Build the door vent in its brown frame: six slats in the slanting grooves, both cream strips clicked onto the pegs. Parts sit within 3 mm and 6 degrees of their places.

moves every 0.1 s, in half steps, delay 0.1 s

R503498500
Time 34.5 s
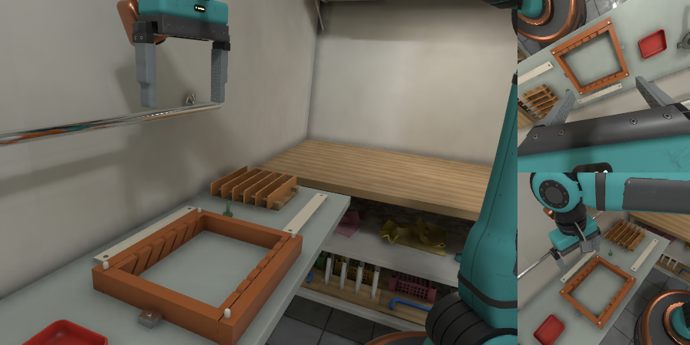C518 R478516373500600500440500420110

R503498500 E510501
E535504
E564507
E584509
E583509
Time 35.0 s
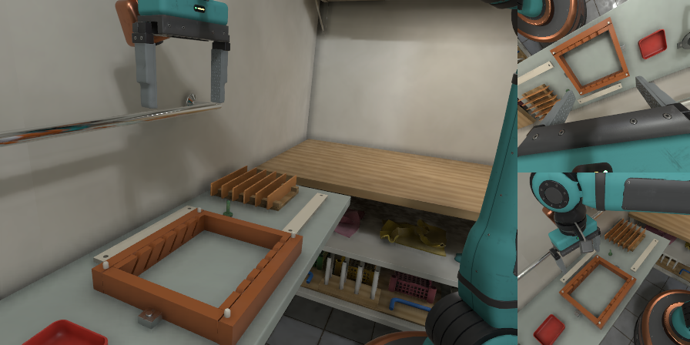C518 R478516373500600500440500420110

E559507
hold
hold
hold
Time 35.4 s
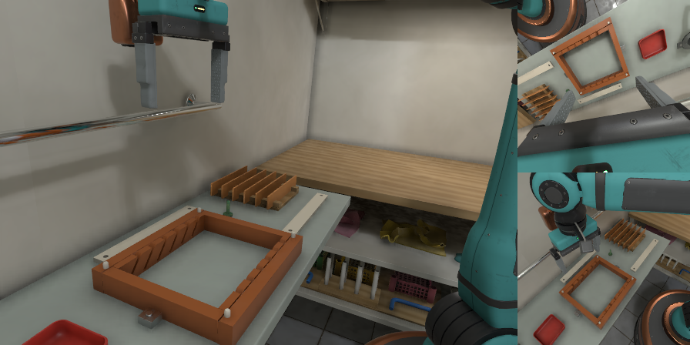C518 R478516373500600500440500420110

hold
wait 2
R509504516503506500460
R517514532504512502460
R530528560510524503460
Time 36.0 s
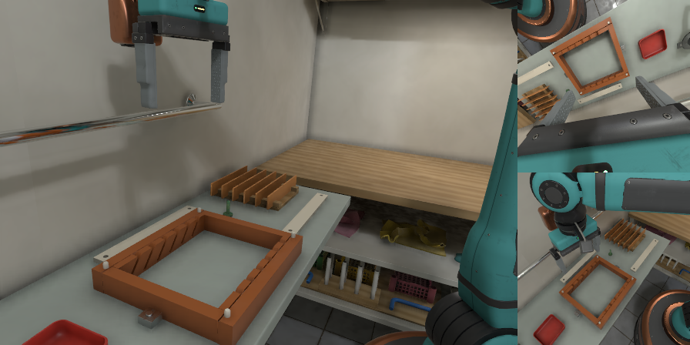C518 R478516373500600500440500420104

R540540583514532504460
R549550602518540506460
R553554614520544506477
R557558619520546505500
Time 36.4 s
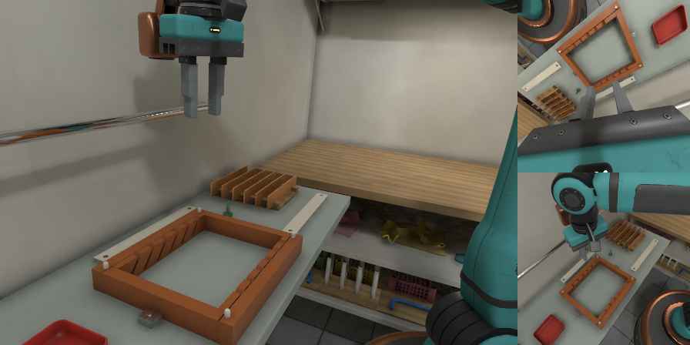C518 R483522384499600506428504431024

R558558623522548505500
R558560623522548504500
R558560623521548504500
R559560621522548505500
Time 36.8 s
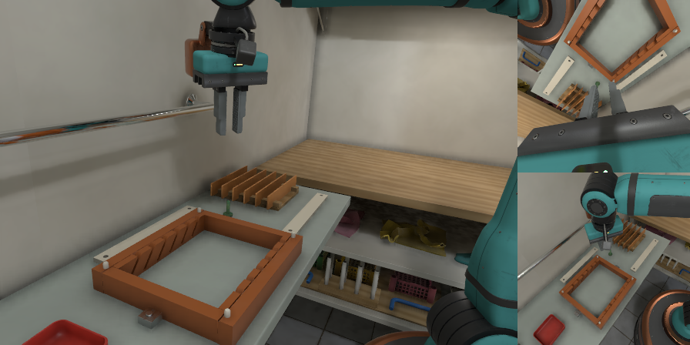C518 R492531403499599517413508452020

R558558622522548504500
R558558621522548504500
R557558620522546505500
R560560621521546505500
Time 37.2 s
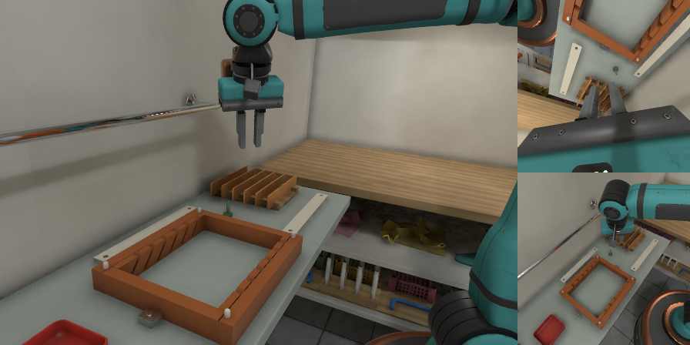C518 R501541423503596528403509477020

R560558619524546504500
R560560621522548504500
R560558620522548505500
R560558620522548505500
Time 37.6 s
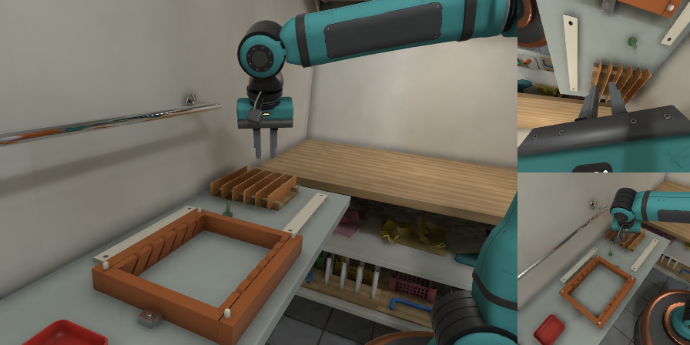C518 R510551442509593537400508504020

R561558618523548504500
R556564612521544504500
R549568599519540503500
R537566572513530502500
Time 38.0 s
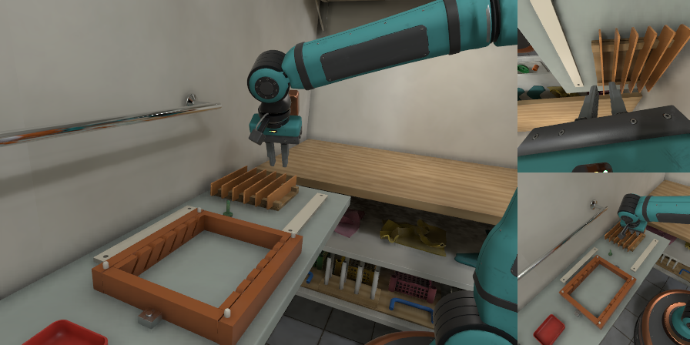C518 R519561460517589543405503530020

R524558547509518501500
R514538522
R506520508504504500500
hold
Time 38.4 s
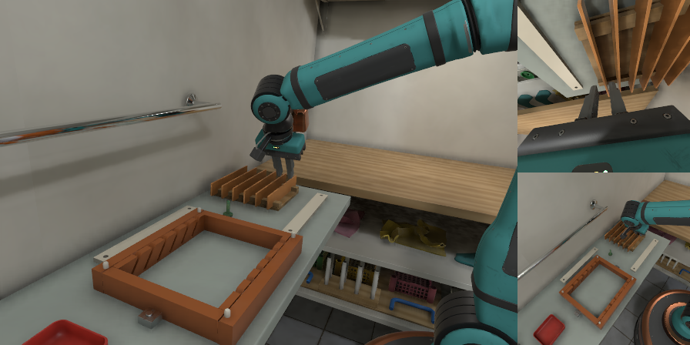C518 R524571470522586546409500542020

hold
R500498500500500500500
hold
hold
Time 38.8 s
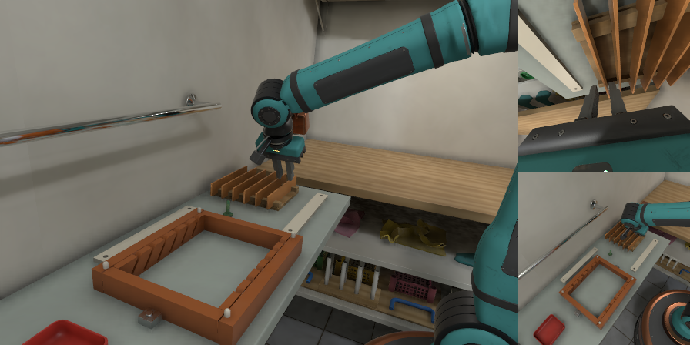C518 R524572470522586547410500543020

R502498499
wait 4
R504496498
hold
hold
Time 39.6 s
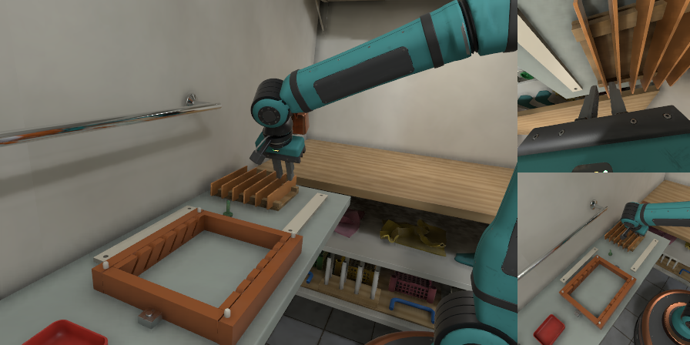C518 R524572470522586546410500543020

hold
hold
R501510497
R501522497
R501532497
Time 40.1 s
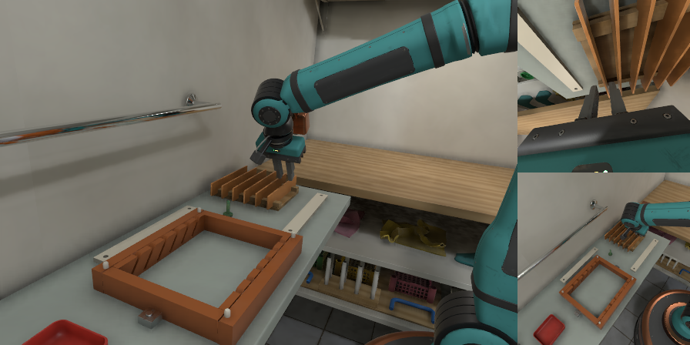C518 R524572470522586546410500543020

R499532498
R499524498
hold
R502504499
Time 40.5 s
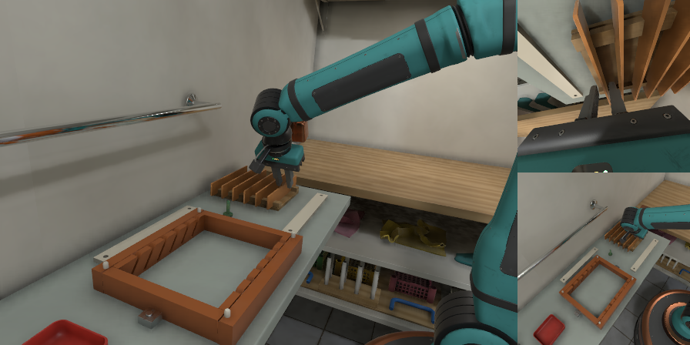C518 R524577470522586546410500543020

R502500499500500500480
R502498499
hold
hold
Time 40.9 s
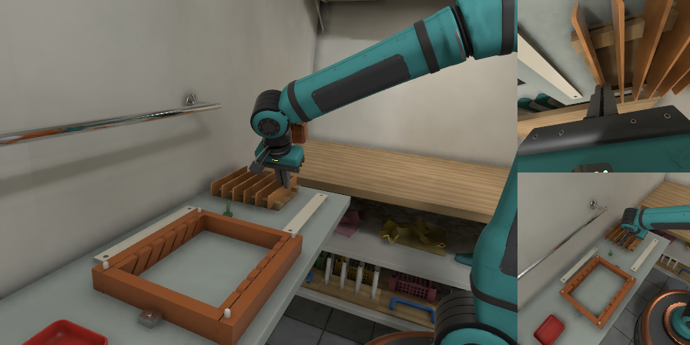C518 R524578470522586546410500543003

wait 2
R502480499
R502458499
R502422499
R498396496499498503500
R487402477498488505500
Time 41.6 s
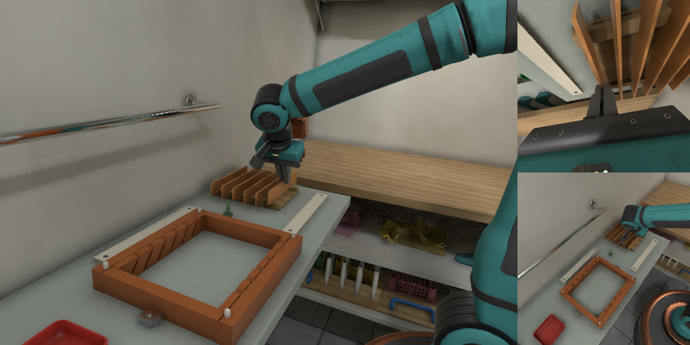C518 R524573470522586546410500543003

R475426457496474511500
R463456433494462516500
R456472421493456520500
R454482412491454522500
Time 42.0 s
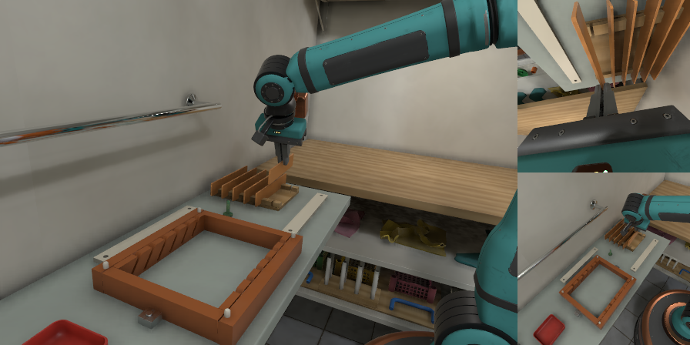C518 R520560465514587547406497533003

R451486408492452523500
R450488404491452523500
R448490403492452524500
R449490400490452523500
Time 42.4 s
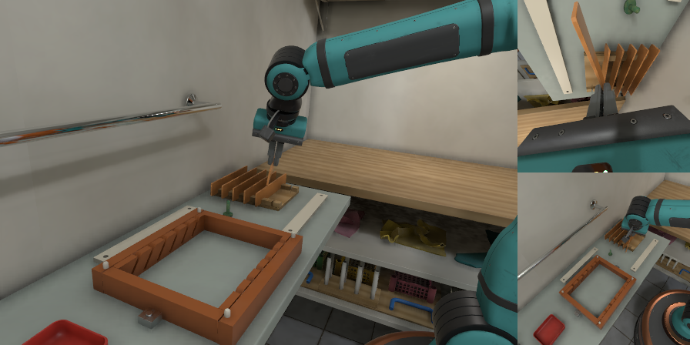C518 R513557451492589544401487509003

R447492399491452522500
R450492398491452522500
R450496399490452523500
R450498397490452523500
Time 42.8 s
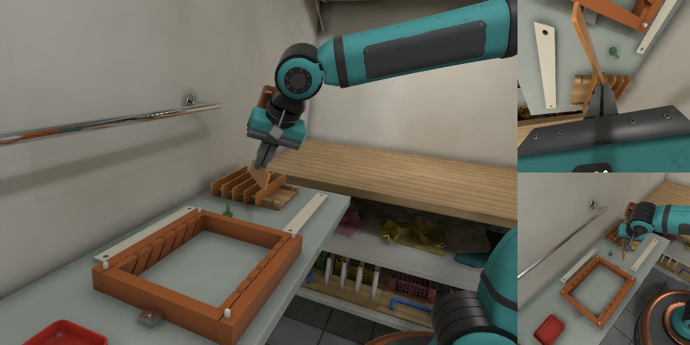C518 R504556436471589535404475484003

R452500397489452522500
R452506394489452522500
R454510393490452522500
R456514393488452521500
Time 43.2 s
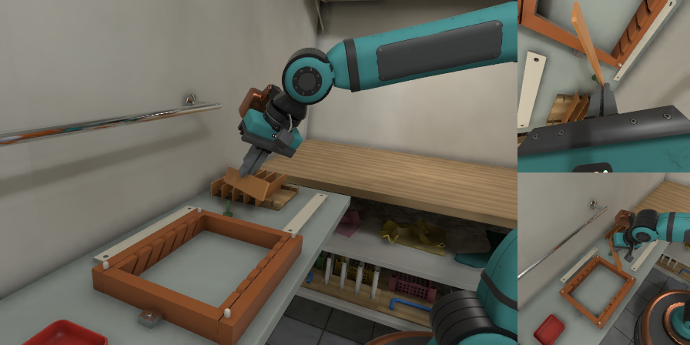C518 R497556419454586521415464462003

R458516392489452521500
R458518392487452520500
R459522392488452521500
R460522395488452521500
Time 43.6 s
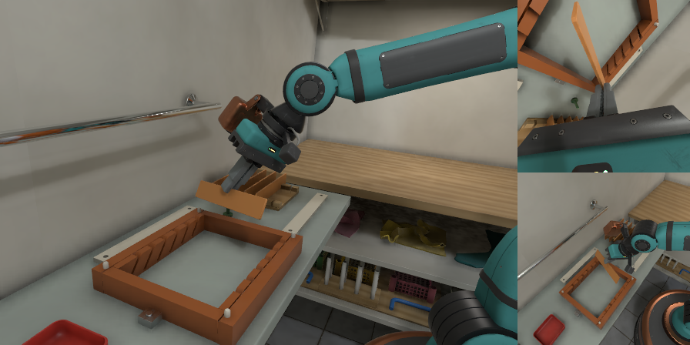C518 R489559403442581502432453444003

R461524395488452522500
R464526399488454519500
R467530407489458519500
R472536424492470513500
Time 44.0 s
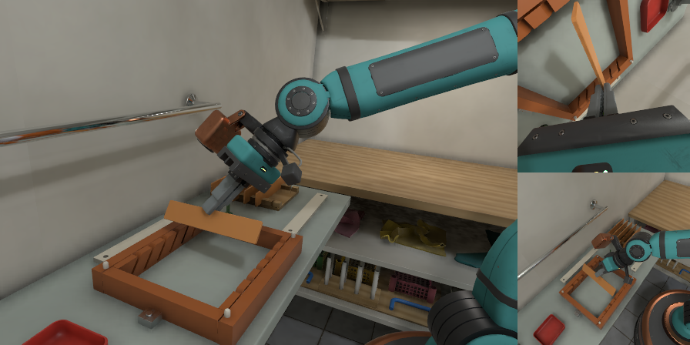C518 R483563386436574482454443432003

R479538445
R490530467
hold
hold
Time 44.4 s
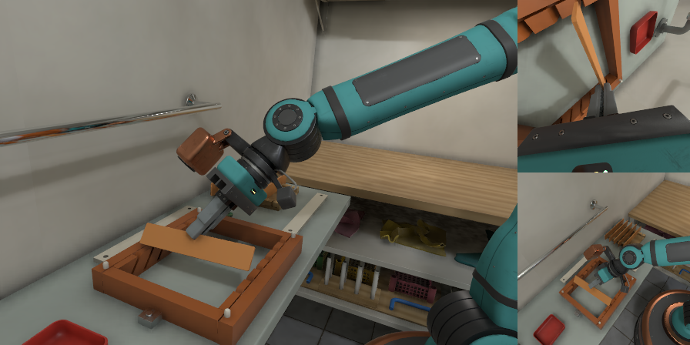C518 R479568376435570471466438429003

hold
hold
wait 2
R498504496
R497510493502500499500
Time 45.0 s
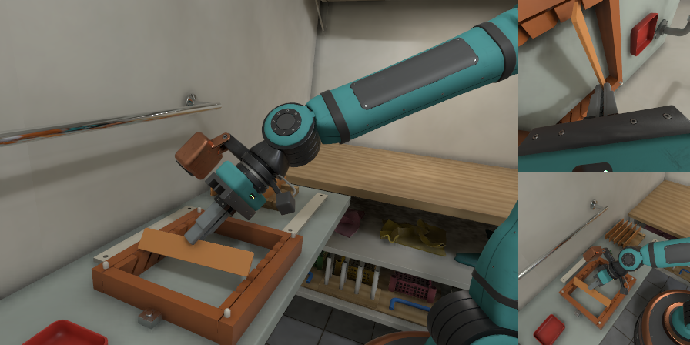C518 R479569375435570471466438429003

R494516487
R493518486
R494514487501502502500
R496512491
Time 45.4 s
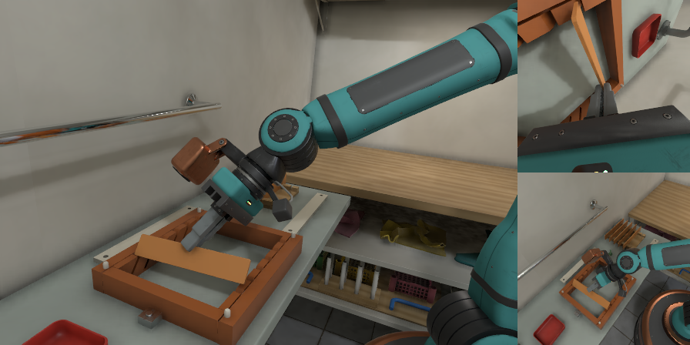C518 R478572374435570471466439429003

R497512490503504505500
R498516487503506507500
R495522480
R493528477503504505500
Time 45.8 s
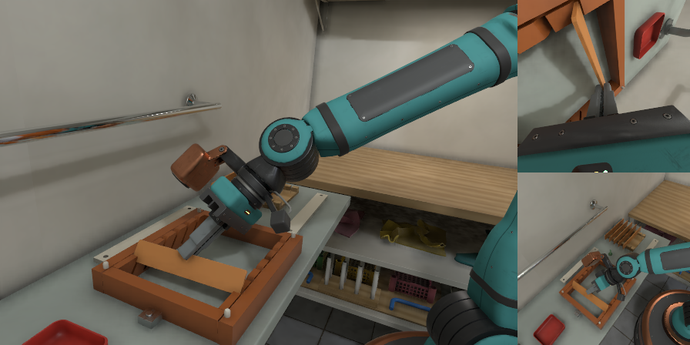C518 R477575372432569474466439429003

R493528477
R495524480
R496516487
hold
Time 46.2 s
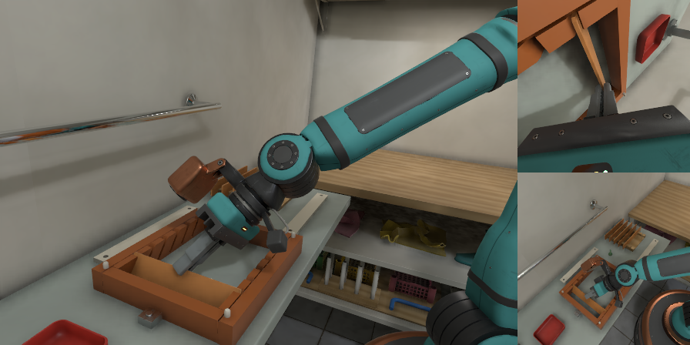C518 R475579368431568475466439429003

hold
hold
R502498499500500500517
hold
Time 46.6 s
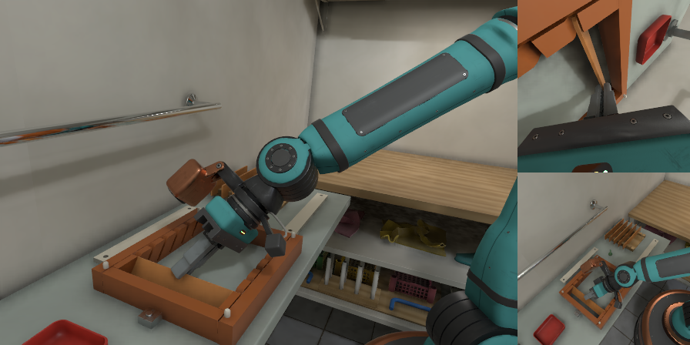C518 R475580368431568475466439429003

hold
hold
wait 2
R507484510
R513468523500502500500
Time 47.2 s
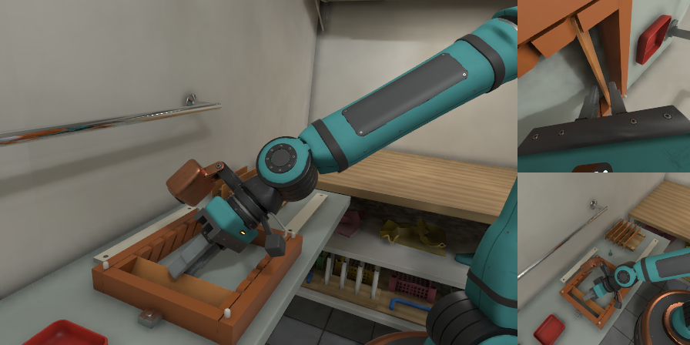C518 R475580368431568475466439428020

R524452550501508497500
R533446577503518492500
R537458598505530487500
R539474608507540483500
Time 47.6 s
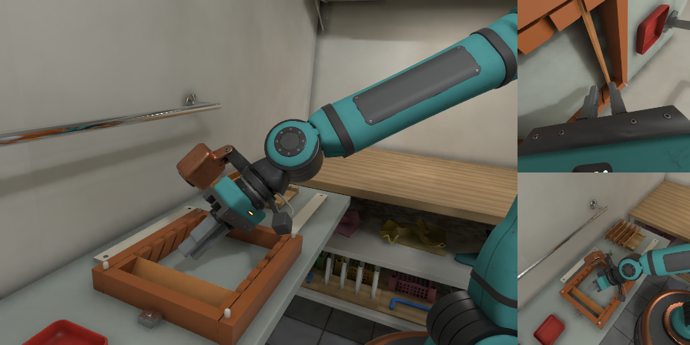C518 R479573376431570479461440430020

R537486613509544480500
R538492615510548479500
R539492615511548478500
R540494613509548478500
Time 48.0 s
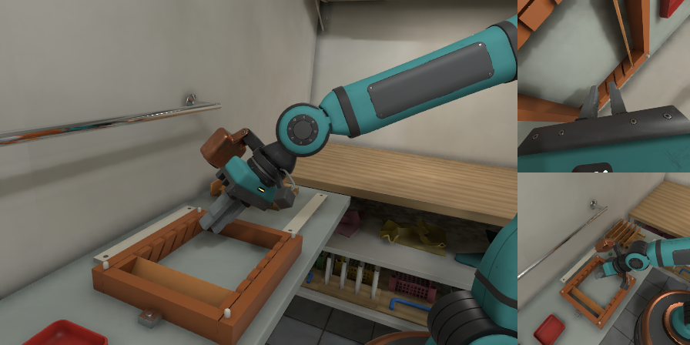C518 R484571393436577497440448440020

R541494612509548478500
R542494611509548479500
R541494612510548478500
R542492612509548477500
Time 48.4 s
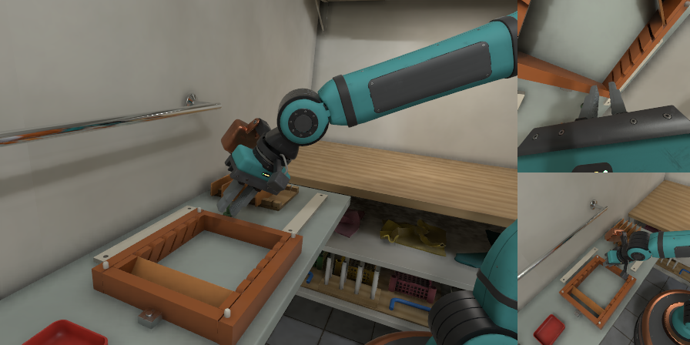C518 R491570411447584515421458456020

R542494610509548478500
R544492609510548478500
R544492607510548478500
R546492609510548478500
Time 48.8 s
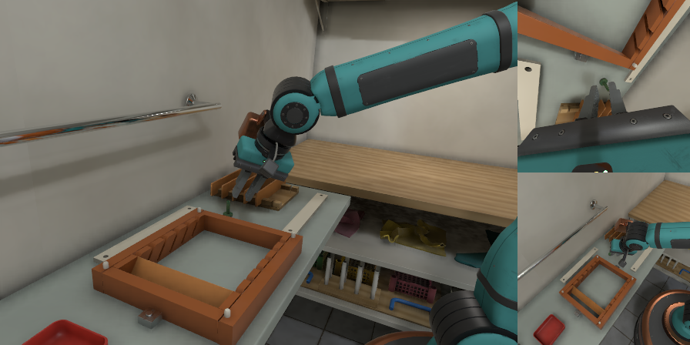C518 R497569428463588530408470476020

R546492608509548477500
R544492606510548477500
R545490606508548477500
R545490605509548476500
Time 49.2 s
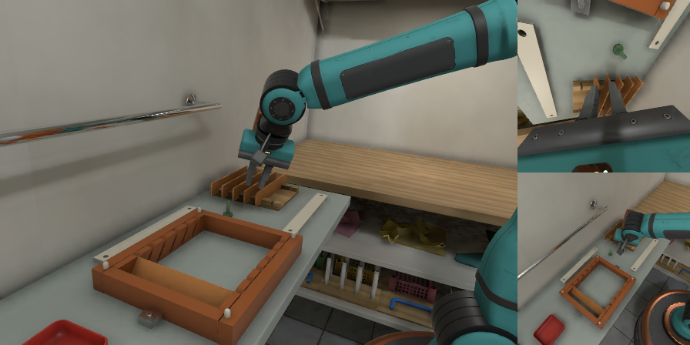C518 R504568445483589541402481500020

R546492604509548478500
R546492602510548477500
R544498598509546478500
R541508591508542480500
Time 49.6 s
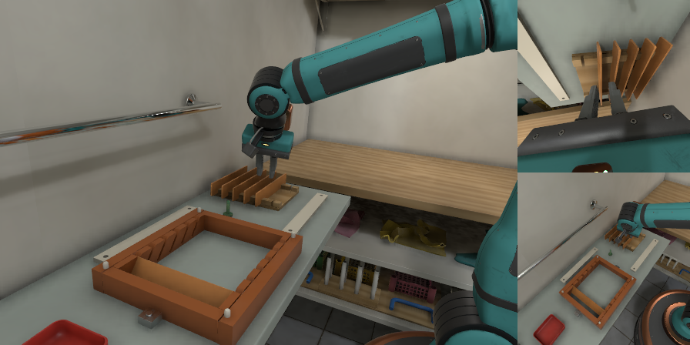C518 R511567462505588547404492525020

R531522570506532484500
R521532548506522487500
R513528525503512492500
hold
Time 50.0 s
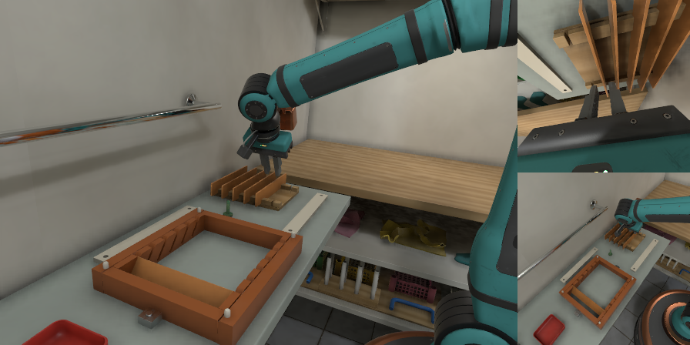C518 R516570473521586547409499542020

hold
hold
hold
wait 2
R504510498
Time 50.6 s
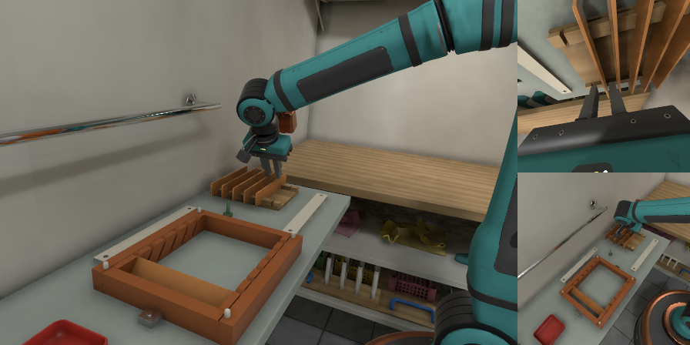C518 R516572474523585547410500543020

R504522498
R504532498
R502532499
R502522499
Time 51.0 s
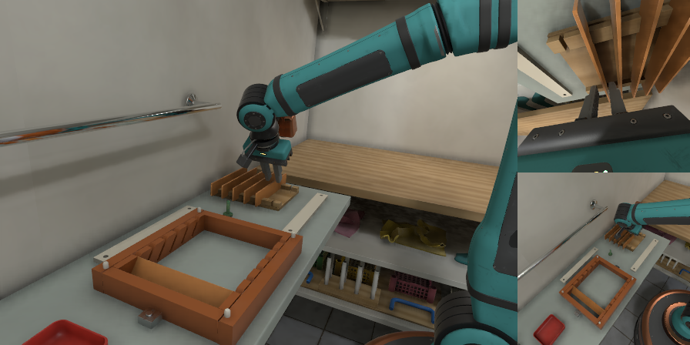C518 R516576474523585547410500543020

hold
hold
R502500499501500502480
hold
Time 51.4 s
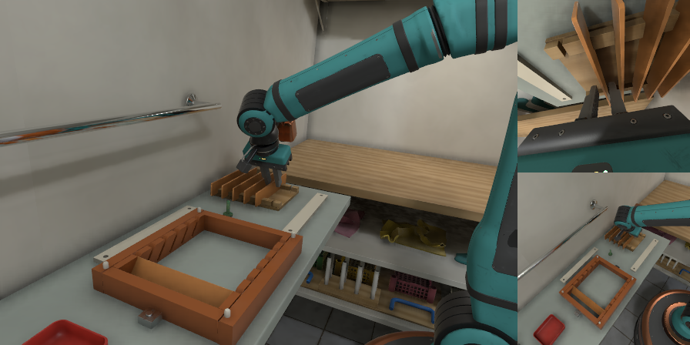C518 R516578474523585547410500543020

hold
hold
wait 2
R502480499
R502458499
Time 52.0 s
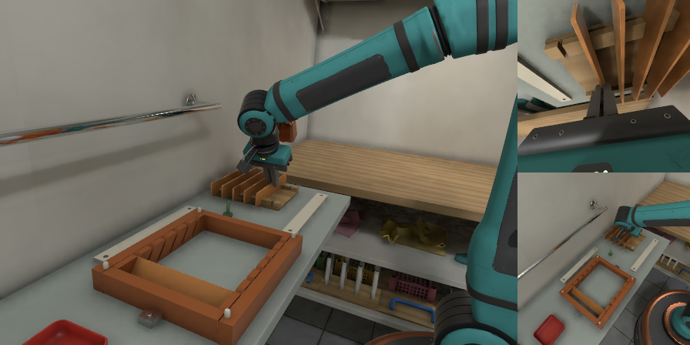C518 R517578474522585547410500543003

R502420499
R500398496500498500500
R490404478498488505500
R479428457494474512500
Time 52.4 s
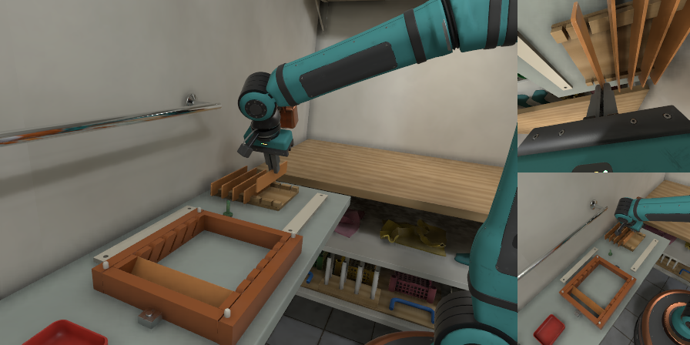C518 R516566473522585547409499542003

R471456436493464519500
R466474423493456520500
R464484415493454522500
R462488411492452521500
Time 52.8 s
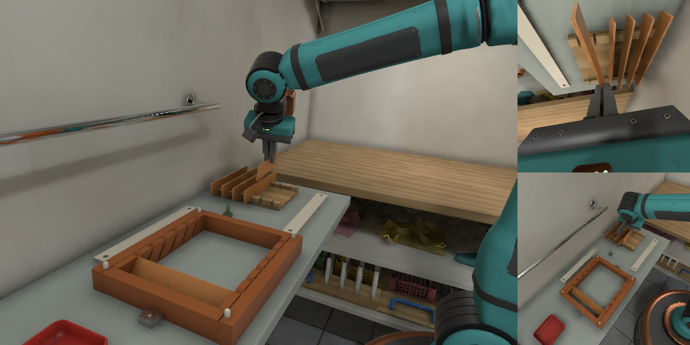C518 R512559464505588547403493525003

R459490409491452523500
R459490407489452522500
R459492405490452523500
R461492405491452522500
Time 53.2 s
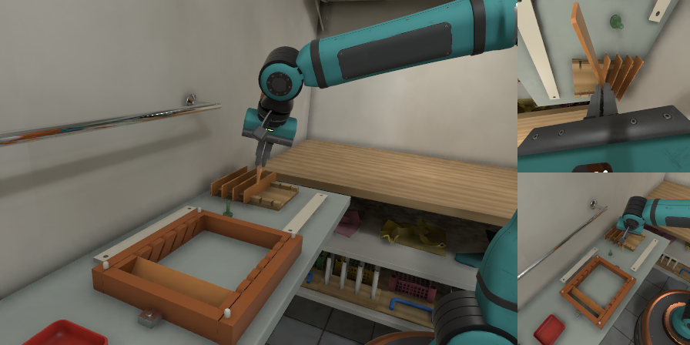C518 R505558450484590542402482500003

R461494403491452524500
R462494402490452523500
R462496400490452523500
R463500401489452522500
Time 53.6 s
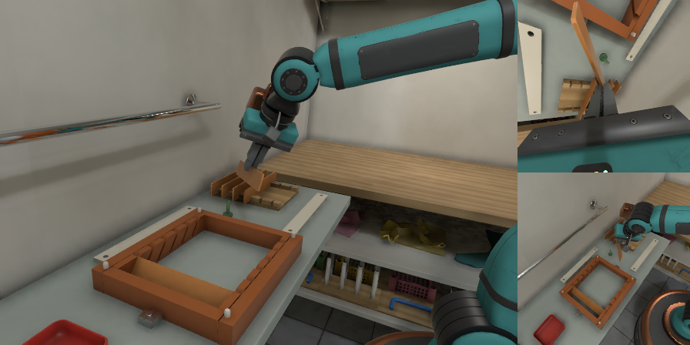C518 R499557435464588530408471476003

R465504400489452522500
R467508400490452522500
R469512398490452522500
R470514398489452521500
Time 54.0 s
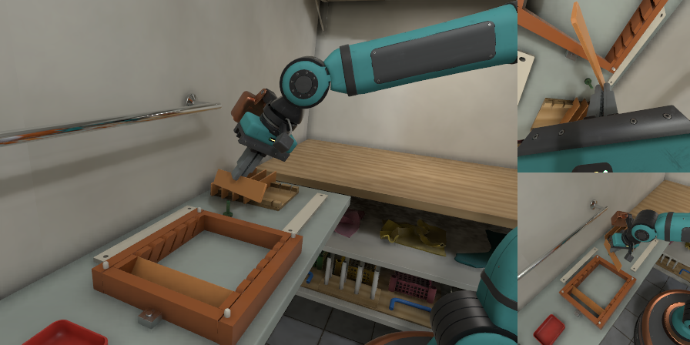C518 R493558419448584514421459455003

R471516398489452521500
R470520397489452519500
R472520399489452520500
R473524400489452520500
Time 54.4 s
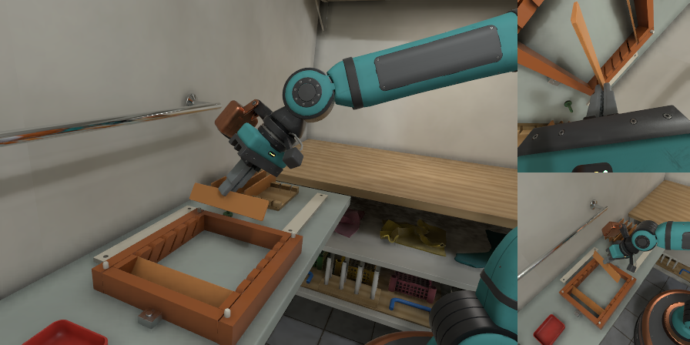C518 R488560403438579495440449439003

R476526403488454519500
R476528409489460519500
R479534427492472513500
R482538446495484508500
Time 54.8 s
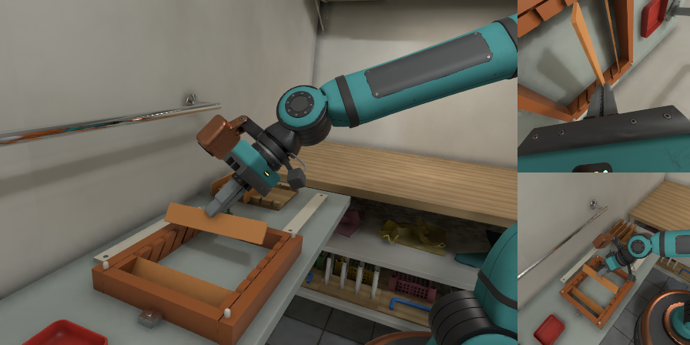C518 R484565388434571476461440430003

R489530467
hold
hold
hold
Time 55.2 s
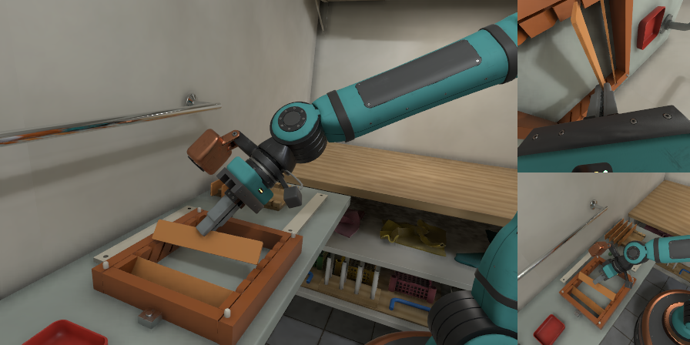C518 R482569383434570472466439429003

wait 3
R498502496
R497508493
R495516489
R494518487
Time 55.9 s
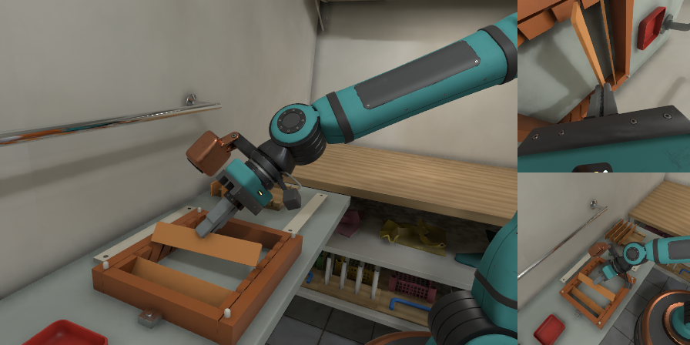C518 R482570382434570472466439429003

R494516487
R495512489501500502500
R497512488503504505500
R498514486503506507500
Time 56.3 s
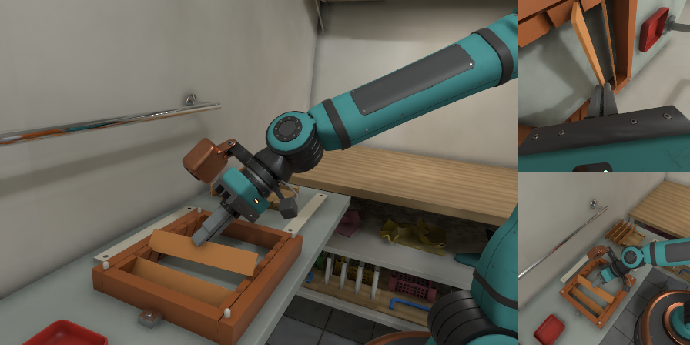C518 R481573380434570472466439429003

R496522482503506507500
R494528478
R493528477
R494524478
